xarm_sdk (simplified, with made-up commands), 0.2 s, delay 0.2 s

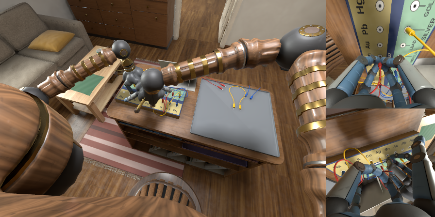R 526 243 147, 42 28 -86, 72 48 50, 0, tips 0 -9 165, 123 0 175, -1 6 166, -116 0 177. L 579 317 78, -1 -23 -97, 70 70 -17, 6, tips 0 11 178, 14 -1 178, 0 -14 177, -12 1 178. Base. Camera 104 26 723, 53 17 -83, 31 -95 0
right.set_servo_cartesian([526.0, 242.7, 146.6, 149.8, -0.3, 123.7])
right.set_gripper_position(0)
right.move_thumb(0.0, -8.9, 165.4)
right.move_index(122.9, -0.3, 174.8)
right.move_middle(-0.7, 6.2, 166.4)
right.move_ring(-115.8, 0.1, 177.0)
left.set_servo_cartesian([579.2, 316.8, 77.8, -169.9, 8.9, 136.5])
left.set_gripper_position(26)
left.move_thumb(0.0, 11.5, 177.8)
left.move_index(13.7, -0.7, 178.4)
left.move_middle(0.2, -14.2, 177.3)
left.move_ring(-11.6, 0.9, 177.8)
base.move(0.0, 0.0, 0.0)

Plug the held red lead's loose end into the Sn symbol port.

right.set_servo_cartesian([525.9, 242.9, 146.8, 149.9, -0.3, 123.7])
right.set_gripper_position(77)
right.move_thumb(0.0, -26.4, 172.9)
right.move_index(139.3, -0.3, 162.9)
right.move_middle(0.2, 26.7, 173.0)
right.move_ring(-135.1, 0.1, 165.4)
left.set_servo_cartesian([578.4, 317.3, 77.2, -170.1, 8.5, 136.5])
left.set_gripper_position(0)
left.move_thumb(0.0, -6.6, 165.8)
left.move_index(-14.4, -0.1, 159.4)
left.move_middle(0.2, 11.7, 160.4)
left.move_ring(15.3, 0.4, 159.8)
base.move(0.1, 0.0, 0.0)
